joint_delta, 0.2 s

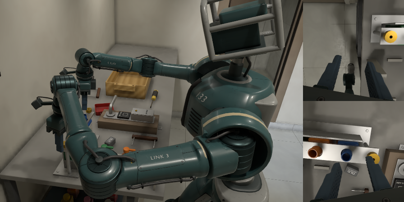R joints 80 29 -65 74 -106 103 22, 572 -187 203, 6 2 -100, 32 -95 0, 42. L joints 85 24 -72 83 -101 102 43, 533 104 222, 10 -1 -100, -22 -97 -1, 42. Torso joints 394. Base. Camera 208 733 748, 8 -88 -47, -99 -12 6

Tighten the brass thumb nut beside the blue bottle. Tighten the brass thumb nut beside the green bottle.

R507524487465516512445500 L511394481354499492418500 T499 B500500500
